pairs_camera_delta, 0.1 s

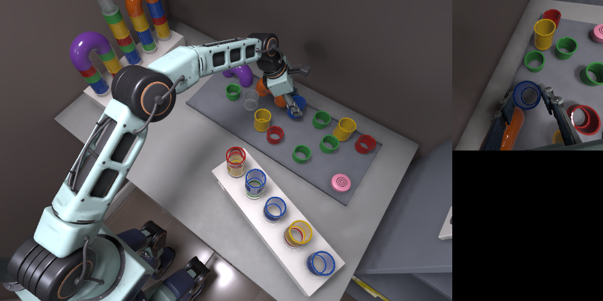R 238 -159 897, 52 40 76, -5 90 -44, 54. Base. Camera 827, -5 -43 -90

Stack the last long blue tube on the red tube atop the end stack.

position x=-15 y=+0 z=-41 rotation rx=+0.6 ry=+1.0 rz=+1.7 grip=-8
